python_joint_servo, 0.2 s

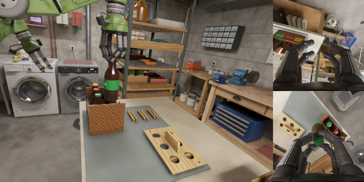R joints -7 44 67 6 107 162 -21, 627 -132 353, 0 0 -100, -71 71 0, 0, tips 19 -5 146, 18 6 146, -18 6 147, -18 -5 147. L joints -4 -62 68 129 52 -140 -20, 341 188 240, 44 0 -90, -21 97 -10, 23, tips 19 20 146, 18 -20 147, -18 -20 146, -18 20 146. Torso joints 834. Base. Camera 505 -670 431, 38 86 -34, 93 -36 11
right.servo_j([-0.119, 0.775, 1.170, 0.113, 1.874, 2.833, -0.365])
right.gripper.move(0.000)
right.move_thumb(0.019, -0.005, 0.146)
right.move_index(0.018, 0.006, 0.146)
right.move_middle(-0.018, 0.006, 0.147)
right.move_ring(-0.018, -0.005, 0.147)
left.servo_j([-0.068, -1.074, 1.184, 2.244, 0.902, -2.437, -0.346])
left.gripper.move(0.023)
left.move_thumb(0.019, 0.020, 0.146)
left.move_index(0.018, -0.020, 0.147)
left.move_middle(-0.018, -0.020, 0.146)
left.move_ring(-0.018, 0.020, 0.146)
torso.move(0.834)
base.move(0.000, 0.000, 0.000)

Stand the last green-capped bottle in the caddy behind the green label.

right.servo_j([-0.175, 0.853, 1.050, 0.171, 1.879, 2.828, -0.304])
right.move_thumb(0.018, 0.011, 0.138)
right.move_index(0.018, -0.016, 0.133)
right.move_middle(-0.018, -0.019, 0.132)
right.move_ring(-0.018, 0.019, 0.132)
left.servo_j([-0.068, -1.076, 1.183, 2.246, 0.903, -2.436, -0.346])
left.move_index(0.018, -0.019, 0.147)
